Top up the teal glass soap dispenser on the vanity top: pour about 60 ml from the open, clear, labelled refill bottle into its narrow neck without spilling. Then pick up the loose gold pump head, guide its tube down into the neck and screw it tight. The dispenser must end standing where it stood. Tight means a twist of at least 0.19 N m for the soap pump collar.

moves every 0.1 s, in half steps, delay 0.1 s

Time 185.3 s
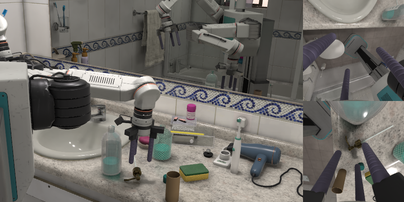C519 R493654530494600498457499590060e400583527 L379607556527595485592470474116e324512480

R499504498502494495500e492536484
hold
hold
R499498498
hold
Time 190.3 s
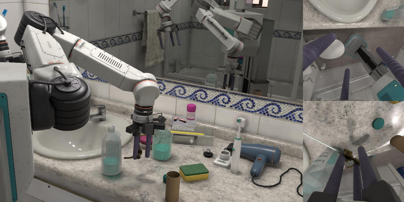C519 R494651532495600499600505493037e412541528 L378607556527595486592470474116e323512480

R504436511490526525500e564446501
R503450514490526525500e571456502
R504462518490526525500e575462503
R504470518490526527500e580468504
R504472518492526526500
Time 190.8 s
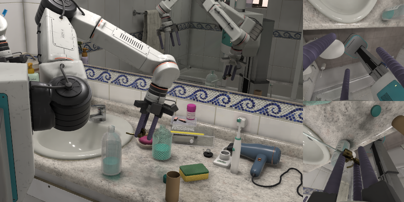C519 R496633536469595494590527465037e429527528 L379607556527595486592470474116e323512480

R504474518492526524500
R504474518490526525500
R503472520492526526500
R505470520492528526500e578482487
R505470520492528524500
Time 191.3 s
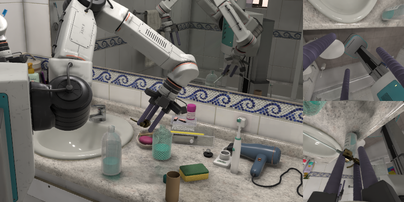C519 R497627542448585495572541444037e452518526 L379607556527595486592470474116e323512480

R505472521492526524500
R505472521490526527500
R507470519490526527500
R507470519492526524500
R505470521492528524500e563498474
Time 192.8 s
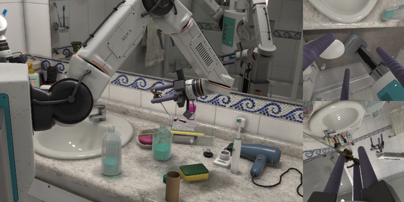C519 R505603562413532537475537410037e500513503 L379607556527595486592470474116e323512480

R512470523492528524500e518502485
R512470521492526524500e503502501
R512472521492526526500e498502505
R512472523490528527500e501500497
R514478521490528525500e498498501
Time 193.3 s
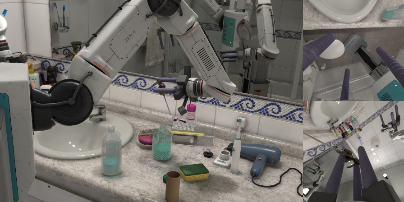C519 R508596569419516556446519418037e503512499 L379607556527595486592470474116e323512480

R512484517492526524500e498500505
R508496512492526524500e503504501
R505508509492526524500e509506497
R506516504493524522500e512508498
R504520499494520519500
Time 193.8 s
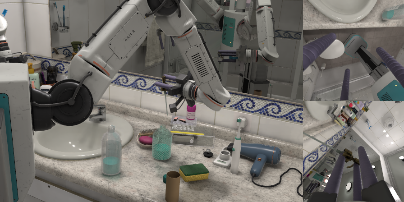C519 R512594574433505575425496434037e503512498 L379607556527595486592470474116e323512480

R501516497494514513500
R499508498496508508500
R497502499499504503500
hold
R499496496500500500500
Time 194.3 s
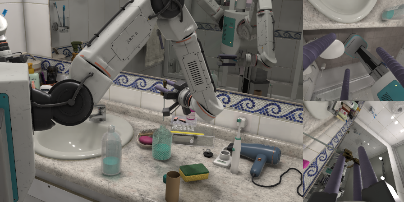C519 R512598575443501582419485443037e505513497 L379607556527595486592470474116e323512480

R499496496
hold
R499500498
R499504498498500501500
R499510496
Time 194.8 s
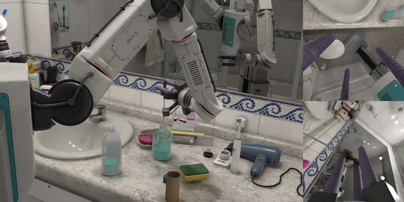C519 R513598575443501582419484443037e505513497 L379607556527595486592470474116e323512480

R497516497498500501500
R497524499497500503500
R499530498e513528519
R499538496e514532521
R499544496e519538519
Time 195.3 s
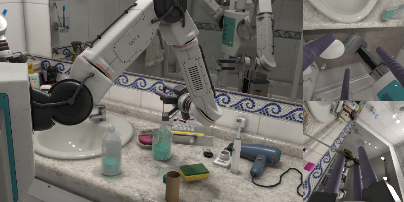C519 R513604575443502582419482444037e508517499 L379607556527595486592470474116e323512480

R499552498e523542517
R499560498e526550518
R499562496e528554518
R499560496e524552515
R499550496
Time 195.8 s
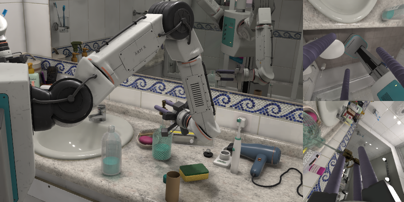C519 R512620575442502582419482444037e514529504 L379607556527595486592470474116e323512480

R499538496
R499522496
R499510496
R497502497
hold
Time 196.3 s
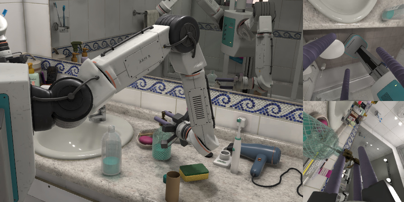C519 R513630575443502582419482444037e518537505 L379607556527595486592470474116e323512480

hold
hold
hold
R499498498
hold
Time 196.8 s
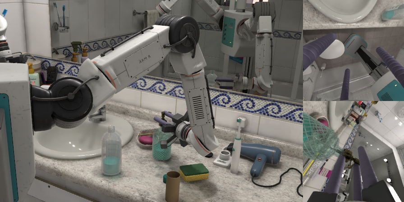C519 R512630575443502582419482444037e518537505 L379607556527595486592470474116e323512480

R499500498
R499504498
R499506498
R499506496
R499506496
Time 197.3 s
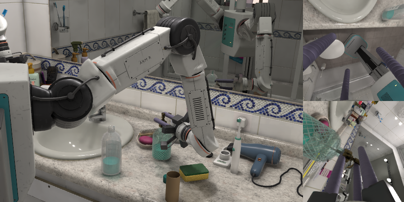C519 R513632576443502582419482444037e519538505 L379607556527595486592470474116e323512480

R499504496
R499502496
hold
R499502498
hold
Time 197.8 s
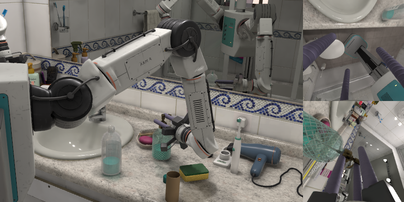C519 R512633575443501582419482444037e520539505 L378607556527595486592470474116e323512480

hold
R499498498500500500500
R499498498498500501500
hold
hold
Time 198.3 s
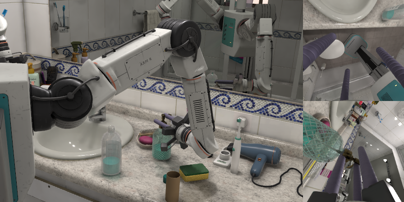C519 R513633576443501582419482444037e520539505 L379607556527595486592470474116e323512480

hold
hold
hold
hold
hold
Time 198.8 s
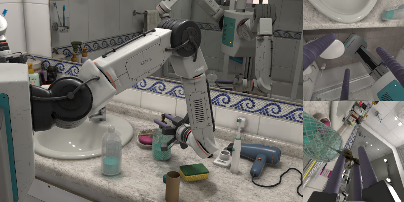C519 R513633576442502582419482444037e520539505 L379607556527595486592470474116e323512480

hold
hold
hold
R499498496498500501511
hold
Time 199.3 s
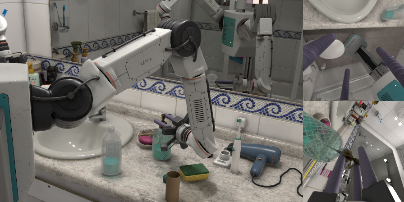C519 R513633576443502582419482444037e520539505 L379607556527595486592470474116e323512480

hold
hold
hold
R502496493
R506498487
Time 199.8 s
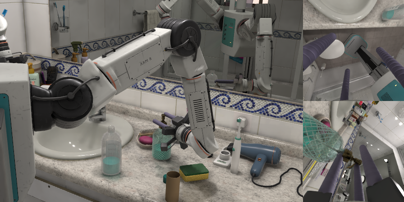C519 R513633575443502582419482444048e520539505 L379607556527595486592470474116e323512480

R510498480499498498500
R514496474499498496500
R514492474495496491500
R513490476491492486503
R507488485488490479500
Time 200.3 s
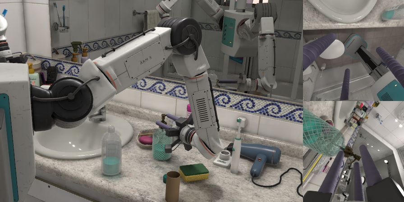C519 R515633571442505581420482443048e519537504 L379607556527595486592470474116e323512480

R503488490486488473504
R501486491484486472500e437466539
R499486492484484472500e436472540
R502486493484486472500e437476537
R504486492484486472504e436480535
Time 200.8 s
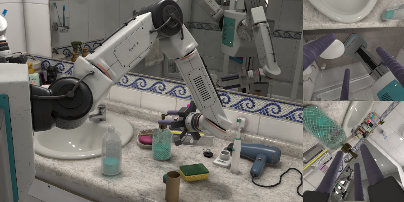C519 R517630568437531571424494435052e505527512 L378607556527595486592470474116e323512480

R503486490484486472500e435484533
R503486490484486472500e433488532
R503486490484486472500e432492530
R504486492484486472500e432496530
R502488495484486472500e432502530
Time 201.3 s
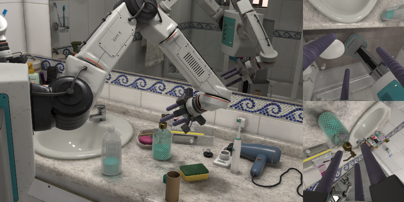C519 R519627566440558555433502426056e486522520 L379607556527595486592470474116e323512480

R499490498484486472503e430508531
R496494501484486472500e426512530
R493494505484484472500
R493494509484484472500
R493496509484486472500
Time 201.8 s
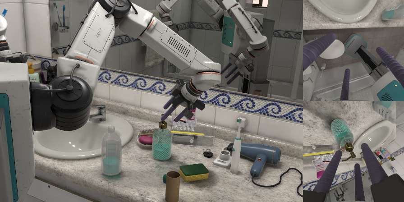C519 R519625566451578539444506418059e466523528 L379607556527595486592470474116e323512480

R493496509484486472500e421532524
R493496509486486471500e423538523
R491496510486486471500
R493494509484486472500
R494492508484486472500
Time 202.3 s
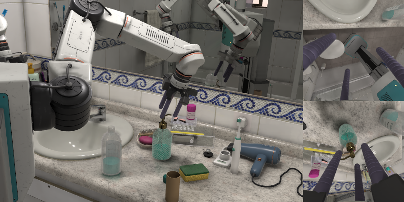C519 R517624570473594519459506409059e445530533 L379607556527595486592470474116e323512480

R494492508484486472500
R494494508484488474500e443546507
R494494506488490477500e451544507
R497494503492492484500
R498496501495492491500
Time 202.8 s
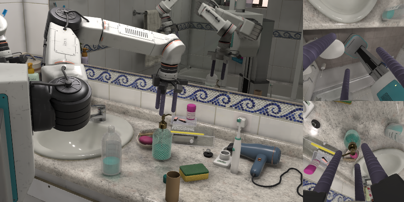C519 R516623573494600503470502404059e429541534 L379607556527595486592470474116e323512480

R499496498498468494500e489526506
R499496498499436498500e492528507
R499498496500422500500
R499498498500420500500e501510504
R499498496500420500500e499514504
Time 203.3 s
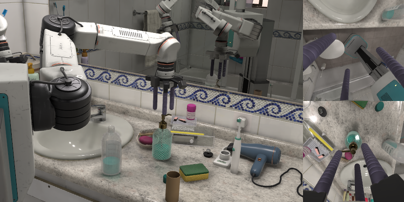C519 R516623574501600500513500401059e425545535 L379607556527595486592470474116e323512480

R497498497500420500500e499514504
R499496496501420502500e502516506
R499496498500420500500
R499498498500420500500e499516504
R499498496500420500500
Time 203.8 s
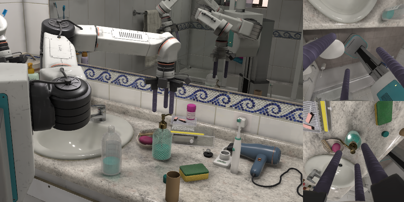C519 R516623574500600500578500437059e425548536 L379607556527595486592470474116e323512480

R499498496500420500500e501514504
R499496496500418500500e499516504
R499498496500416500500e499518504
R497498499500416500500e499518504
R497498499500416500500e499520504
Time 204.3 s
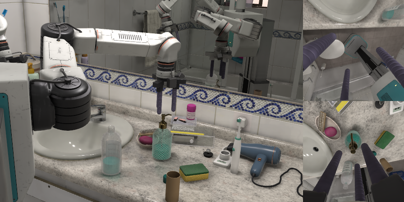C519 R516623574500600500600500502059e424552537 L379607556527595486592470474116e323512480

R499496498501416502500
R501498496500418500500e501516504
R499496496502424499500e499522504
R497498497500452500500
R499498496500484500500
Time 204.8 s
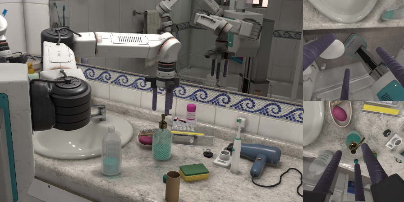C519 R516623574500600500564500577059e424556538 L379607556527595486592470474116e323512480

R499498496500498500500
hold
hold
R499506498
R499516498500500500497
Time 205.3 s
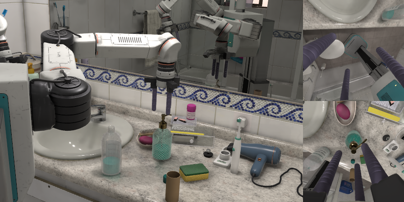C519 R515623574499600500558500582059e424557538 L379607556527595486592470474116e323512480

R499534498
R499546498e498536505
R499552496e498540505
R499548498502500499496e504534505
R499534498
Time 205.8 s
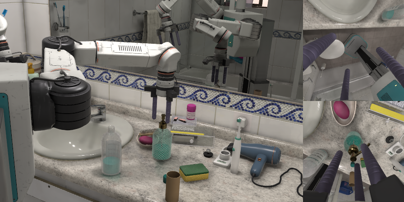C519 R516633574499600500558501582056e424563539 L379607556527595486592470474116e323512480

R497520497
hold
R499500496
hold
R499498498500500500466
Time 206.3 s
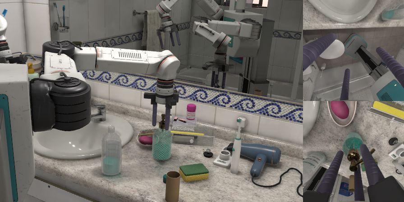C519 R516639574500600500558500582052e424566539 L379607556527595486592470474116e323512480

hold
hold
hold
hold
hold
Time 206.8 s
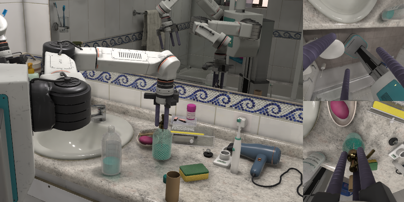C519 R516639574500600500558500582031e424566539 L379607556527595486592470474116e323512480

hold
hold
R499506496500514500500
R499516496500532500500
R499518496500558500500e508468499
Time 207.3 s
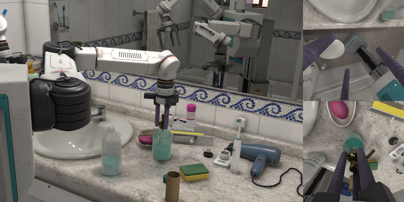C519 R516639574500600500559500581031e424566539 L379607556527595486592470474116e323512480

R499518496500580500500e520428495
R499518498499588503500e528410490
R499516498499588503500e534418488
R497516499501586502500e530438489
R497516499501584502500e517470494
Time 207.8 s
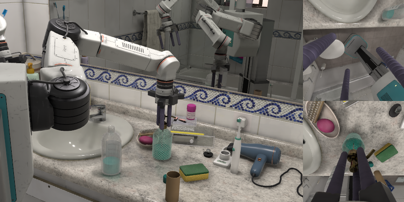C519 R516640574500600501596500530031e430547537 L378607556527595486592470474116e324512480

R497516497501582502500e509496501
R497516497501582502500e503506503
R497516497499582503500e503508503
R499516496499582503500e503508503
R499516496501582502500e503506503
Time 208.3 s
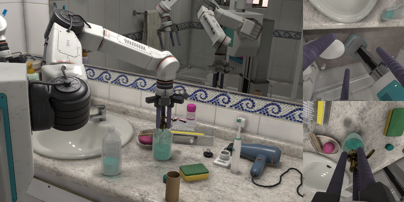C519 R516640574501600501585500447031e432542536 L378607556527595486592470474116e324512480

R499516496500582500500e503506503
R499516496500582500500e503508503
R497516497501582502500e501510504
R497516497501582502500e501510504
R499516496500584500500e501508504
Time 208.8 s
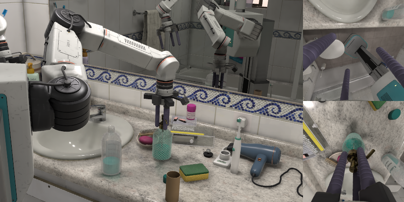C519 R516640574501600500525500403031e432541536 L378607556527595486592470474116e324512480

R499516496500584500500e504510505
R499516496501582502500e503508503
R499516496500582500500e501510504
R499516496500582500500e501508504
R497516497500582500500e501508504
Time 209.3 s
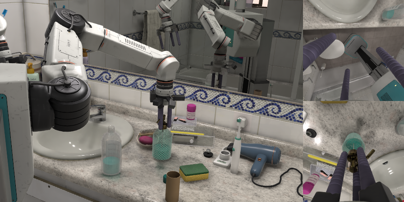C519 R516640574501600500450500414031e432541536 L378607556527595486592470474116e324512480

R497514497500582500500e501510504
R499514496501582502500e501510504
R499514496500582500500e504510505
R499514496500584500500e503506503
R499514496500582500500e503508503
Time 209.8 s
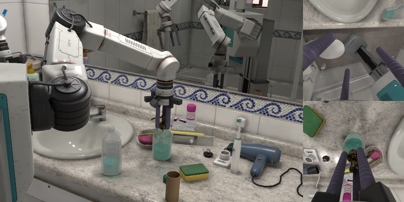C519 R516640574500600500406500465031e433541536 L378607556527595486592470474116e324512480

R499514496500578500500e501510504
R499506496500552500500e499506503
R499496496500520500517
R499494496
hold
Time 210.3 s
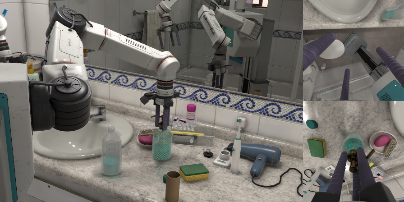C519 R516640574500600499403500526031e433540535 L379607556527595486592470474116e324512480

hold
R497494497500500500508
R497474499
R499450498e497482492
R499430498e495472487
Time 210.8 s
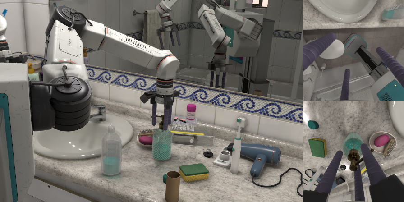C519 R515638574500600499403500526056e432539535 L379607556527595486592470474116e323512480

R499422496500496500500e496466482
R499444496500470500500e500478489
R499478496500438500503e503494497
R499498498500422500500e503502501
R499502498500420500500
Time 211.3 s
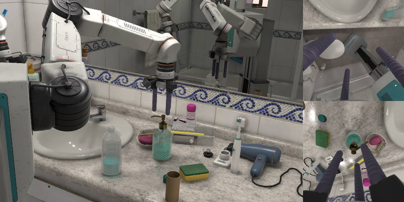C519 R516623574500600499400500503056e431532531 L378607556527595486592470474116e323512480

R499500498500420500500e503502503
R499498496500420500500
R499496496500420500500e503502501
R499496496500420500500
R499498496500420500500e503504503
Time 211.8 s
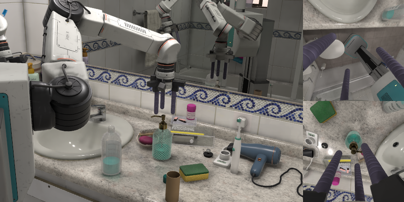C519 R516624574501600500426500433059e432531531 L379607556527595486592470474116e323512480

R499498496500420500500
R499498496500418500500e519474489
R499498496500418500500e542444475
R499496496500416500500e556432467
R499496496500416500500e567432461
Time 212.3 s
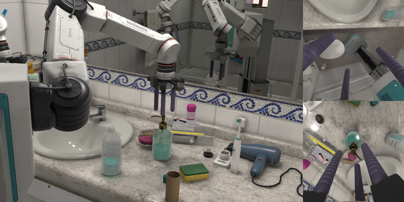C519 R516624574501600500495500400059e436524527 L378607556527595485592470474116e323512480

R497496499503414501500e566444464
R498496501503412501500
R497496499500412500500
R497498497499412498500
R499498496500412500500
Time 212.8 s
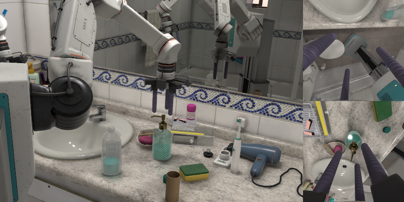C519 R516624574500600500570500428059e450510519 L379607556527595486592470474116e323512480

R499496496500410500500e532490489
R499496498500410500500
R499498496500410500500
R499498496500408500500e537490485
R499496496500406500500
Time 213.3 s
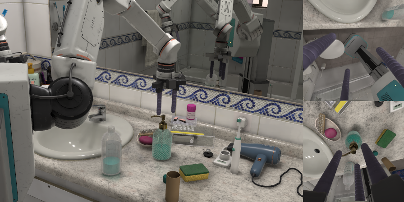C519 R516624574500600500600500506059e460505513 L379607556527595486592470474116e323512480

R499496496500404500500
R499498498502404499500e545494482
R499498496500418500500
R497496497500456500500
R497496499500488500500
